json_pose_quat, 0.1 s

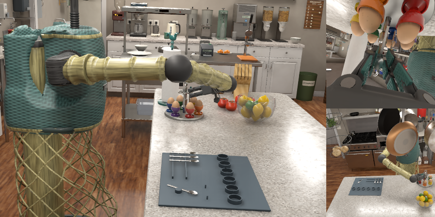R 622 243 144, -78 51 -37, -56 -83 1, 21. Base. Camera 751 -1898 665, -13 95 -28, 99 15 4
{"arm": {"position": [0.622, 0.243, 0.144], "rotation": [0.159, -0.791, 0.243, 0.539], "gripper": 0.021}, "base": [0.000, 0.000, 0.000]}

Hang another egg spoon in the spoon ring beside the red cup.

{"arm": {"position": [0.622, 0.243, 0.143], "rotation": [0.159, -0.793, 0.243, 0.536], "gripper": 0.031}}
